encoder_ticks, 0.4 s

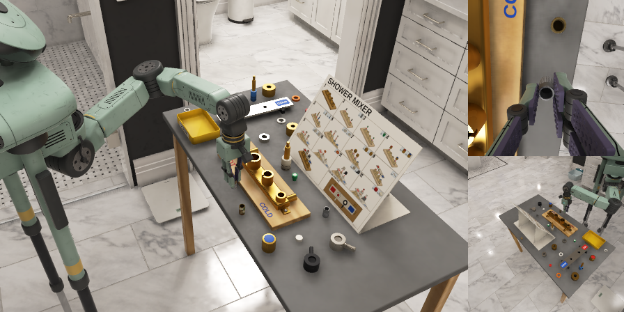R joints -17 97 78 111 79 98 8, 580 -287 83, 0 -1 -100, -97 23 0, 16. Torso joints 618. Base. Camera -148 -1011 1022, 54 54 -64, 70 -71 0
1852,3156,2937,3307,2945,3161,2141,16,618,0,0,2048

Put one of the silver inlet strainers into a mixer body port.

1746,3203,2940,3213,2915,3168,2142,13,618,0,0,2048
